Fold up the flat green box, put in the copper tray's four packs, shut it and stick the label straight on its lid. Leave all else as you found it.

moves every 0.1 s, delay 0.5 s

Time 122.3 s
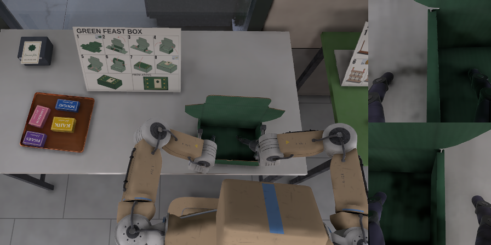C571 R575815343506585552600498493126t500425646i500574647e615726313 L514820347500578563600502497126t500573647i500431648e475732320

R496464490500500501500t500509499i500490499e489457501 L498472499499500493500t500491499i500510499
R494455488500499502500t500506500i500489500e487444497 L495465497492497489500t500494499i500511499
R489460489499499501500t500505500i500489500e484449494 L490457495483493483500t500495500i500511500
R481471493497500500500t500505500i500489500e480463493 L487454494476489477500t500495500i500505500
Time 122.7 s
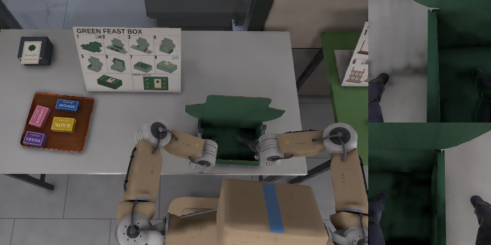C571 R575813343506585553600498493118t500432647i500567647e614724313 L514819347501577563600502497117t500568647i500434647e475732320

R466486498494500500500t500506500i500496500 L485465496475484476500t500493500i500506500
R457497501493500501500t500507500i500496500 L482479498475478477500t500492500i500505500
R461505502494500501500t500501500i500498500 L481489500475475479500t500501500i500506500
R473512501496500500500t500505500i500485499 L481493499475474479500t500490500i500521498
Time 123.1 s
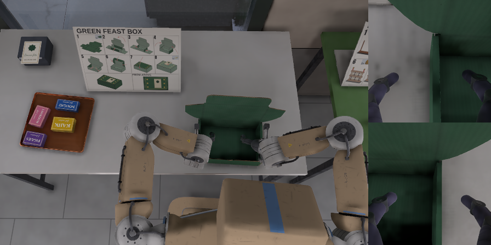C571 R572798339503585553600500494094t500443646i500554647e608704312 L512805346511583555599486502093t500557646i500447646e460720321

R486523500t500502500i500499500 L481493499475473479500t500498500i500501500
R496533499t500504500i500502500e494532504 L480494499475473480500t500497500
R501536498e498533504 L480495500475474481500
R502536498500500501500e499529503 L481495501475475480500
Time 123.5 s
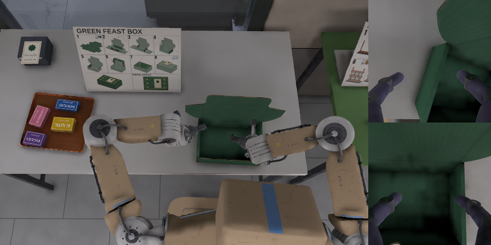C571 R557796339503589545600500494082t500449646i500547647e597702311 L505796344528591529584462539080t500550646i500453647e436716314

R501529499e501528501 L485497508476476481500i500498500
R501521499e505526501 L490500517477479484500
R502516499 L499503529479484487500
R502513499 L509505534482489490500
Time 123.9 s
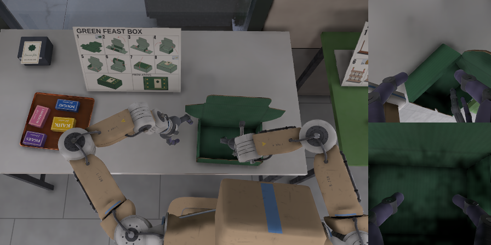C571 R553809339504590543600499494076t500453646i500545647e592713312 L497794344547588511548465580074t500547646i500456647e421720305

R501510499 L521507525488493494500
R501509498 L529506511494495497500
R502510498 L532505500498498499500
Ri500499501 L528504493
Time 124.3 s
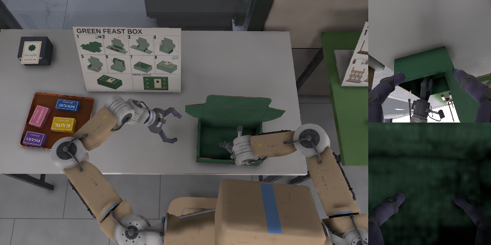C571 R553819339503590543600499494076t500453646i500546647e593723312 L493793352566575500514488598076t500547646i500454647e421725304

L515502487
L501500482
Ri500498502 L497499478
L500498477
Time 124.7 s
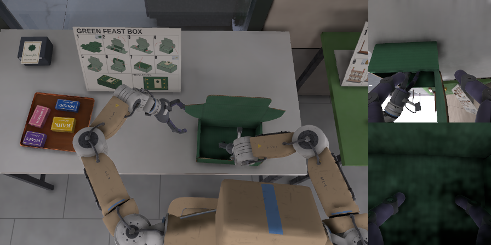C571 R553821340503589545600500494077t500454646i500547645e593724312 L503796358571571495506500600076t500547646i500454647e432729311

Rt500499501 L505497477
Ri500498503 L510496479t500496500
L516494481t500493500
L520493485
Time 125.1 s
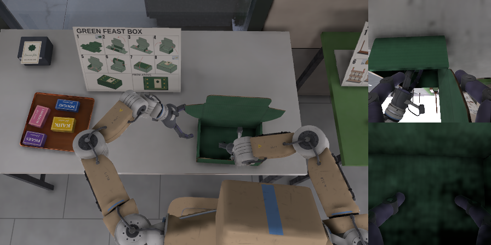C571 R553821340503589545600500494077t500454645i500547645e593724312 L506797351571571496506500600077t500548646i500454647e428731308

Rt500499501i500498502 L524493491t500492500
L524494496
L522494500t500493500
Rt500499501i500497502 L517495504
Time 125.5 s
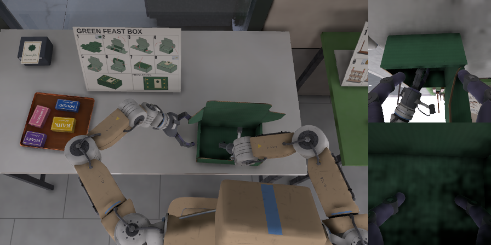C571 R553820340503590544600499494076t500454646i500547646e593724312 L509797343570571496505500600080t500551646i500454647e424733305

L511497504t500499500
Lt500501500
Ri500498502 Lt500503500
L501498499500500500500t500504500
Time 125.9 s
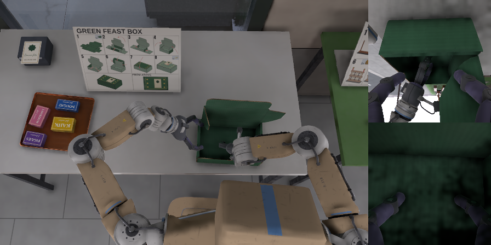C571 R553820339503589544600499494076t500453646i500546646e592724312 L518795341570571496505500600072t500543646i500454647e428733308

Lt500505500
hold
L501499498t500504500
L501497489500500502500t500504500
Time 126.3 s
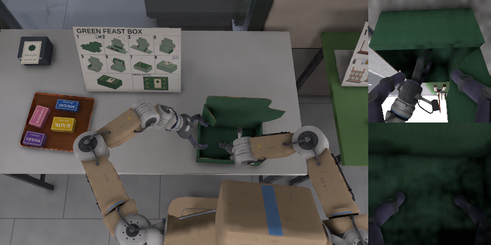C571 R553820339503589544600499494076t500453646i500546647e592724312 L520794342571571496506500600071t500542646i500454647e430733309

L500495478500500504500t500504500
L499493465501501506500e488491494
R501508499 L499492459501501508500
R502501499 L502492463500501510500
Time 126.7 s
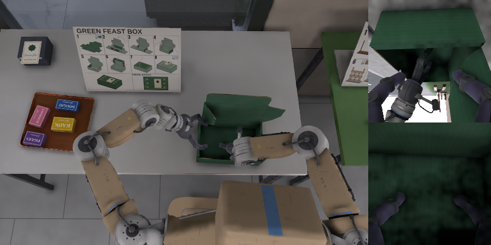C571 R553820339503589544600499494076t500453646i500546647e592724312 L520794341571571496506500600074t500545646i500454647e430733309

R504489499 L509495476500501514500t500499500
R507471499498500501500i500498500 L522497493500501522500
R511455498497501501500t500505499i500494498 L530499508501501529500t500498500
R514448497496501501500t500510499i500487498 L528504524502500529500
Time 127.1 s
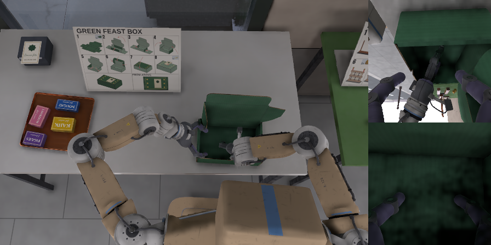C571 R553820339504590544600499493076t500453646i500546647e592724312 L519792329565576497506500600077t500548646i500454647e426730307

R516449498495502502500t500500499i500504499e521455497 L520511533502500524500e583464511
R519462498493507506500t500496500e529463496 L511521531502500517500e564477503
R523479498490514511500i500509500e542485498 L504530522502500509500e537501499
R529489499487522517500e558504497 L502539510
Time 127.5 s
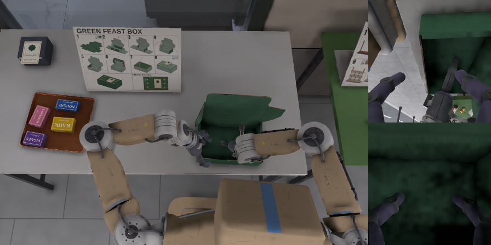C571 R555810340503591542600500493072t500454647i500542647e597716313 L526792325539592496507501600076t500547646i500454647e447721318

R534495499484528521500e570516492 L501541503
R536497498484530523500 L500536499
R536497498484530523500 L500529498
R536497498484530524500 L499522499
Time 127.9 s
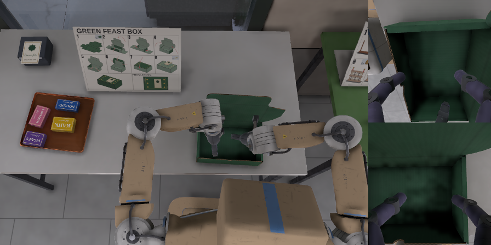C571 R563795339498595533598508482074t500454646i500545647e610702312 L531800337515599498507501600076t500547646i500454647e473713321

R535497498484530523500 L499516499
R536497498484530523500 L499512499
R535498499483530523500 L498509499
R532500506483528522500 L498509498
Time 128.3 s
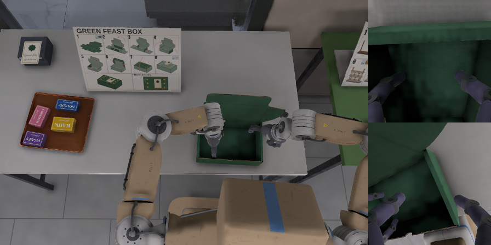C571 R578793338477596515575528440075t500454646i500546647e640709305 L532816338514599498507501600076t500547646i500454647e477723320

R524502516483524519500 Lt500501501
R513505530482519516500
R500506537484513513500 Li500501502
R484507529488508509500
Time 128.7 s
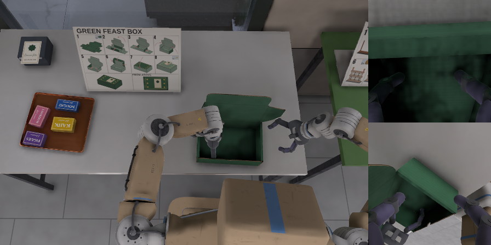C571 R592792337450586510530528409075t500454646i500546647e662718290 L532821338514599498507501600076t500546645i500453646e477726320

R474506516493505504500
R468505505 Lt500502501i500502502
R470504497500501500500 Lt500503501i500503502
R482502488
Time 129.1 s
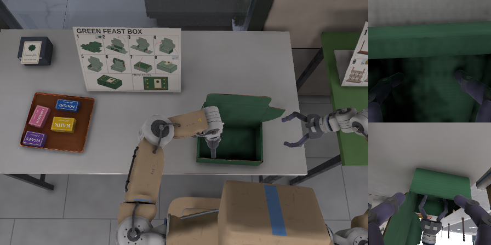C571 R598794348432573506498506400075t500454646i500546647e659724292 L532821339514599499507500600076t500546646i500453645e477726320

R496500481
R500499478 Li500503502
R497499477 Lt500503501
R493497478
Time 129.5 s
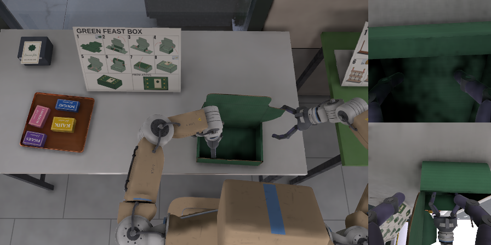C571 R587797352430571504493499400075t500454646i500546647e652728298 L532820339514599499507500600076t500546646i500453646e478726320

R488496479t500504500e508498492
R482495483t500506500 Li500503502
R478493487t500508500
R476493493t500509500 Lt500504500
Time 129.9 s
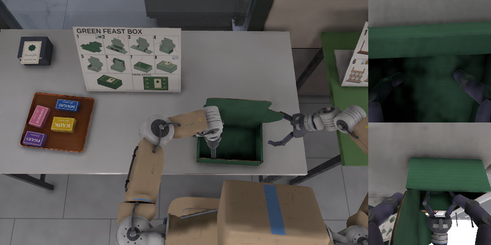C571 R585797344430571505493500400079t500450646i500546647e658730292 L532820338514599499507500600076t500546646i500453646e478726320

R475494499t500509500
R478494504t500507500 Li500503502
R483495506
R490497505
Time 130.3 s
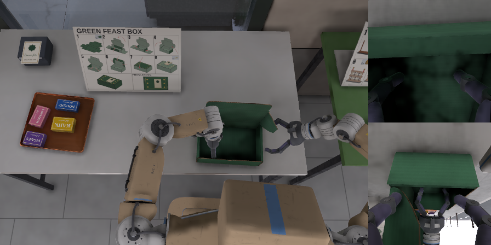C571 R580796337430571505492500400080t500449646i500546647e660729290 L532820339514599499507501600076t500546646i500453647e477726320

Rt500498500
Rt500496501
Rt500495501
R498498498t500495500
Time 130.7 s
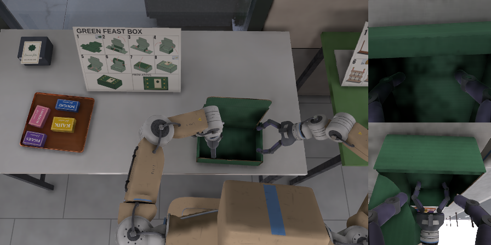C571 R572794338430571505493499400070t500459646i500546647e656730294 L532820338514599498507501600076t500546646i500454647e478726320

R498498492500500499500t500495500
R499496483500500497500t500495500
R499494472500500495500
R499492464500500494500 L498508499t500504500i500502501
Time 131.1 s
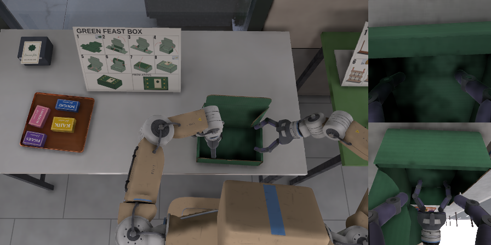C571 R571794339430571505493500400072t500458646i500546647e655730295 L532820338514599498507501600076t500546646i500454647e478726320

R498492462499499493500 L498501499
R498493467499499491500 L498490499
R497492480499499486500t500501500 L498470499t500501501
R496490491498499479500 L499453498t500498500i500500499
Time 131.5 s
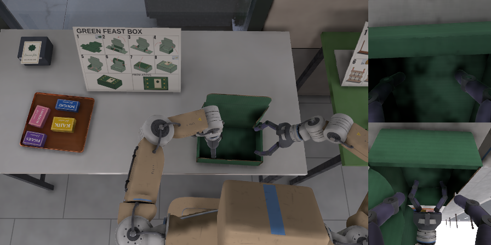C571 R571793332433574505493500400077t500453646i500546647e658729292 L532820338514599498507501600076t500546646i500454647e478726320

R496487499498499472500t500502500e448460541 L498447497t500497500i500499499
R496486502498499469500t500501500e435451539 L495450496500499500500i500498499
R497488503499499474500e440454526 L486460488
R498492502499500482500e455466514 L476469479t500499500e472476497
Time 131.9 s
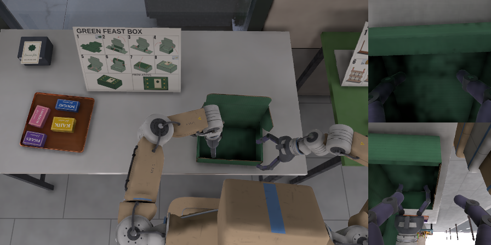C571 R571791320443582504493500400077t500452646i500546647e658725293 L532815339514599498507501600078t500550646i500456648e476723321

R499496500499500491500e476483505 L467475472e465475495
R499498499500500497500 L463478469
L470485474
L480490482499500501500
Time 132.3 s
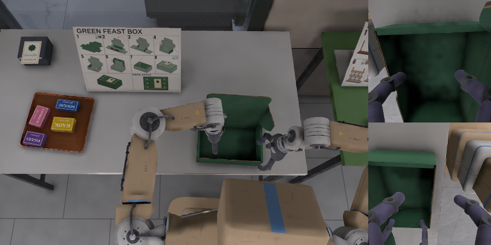C571 R570786320478598501495500400076t500453646i500546647e636707307 L529796337514599499506500600076t500547646i500454647e470710321

L490495491
hold
hold
hold
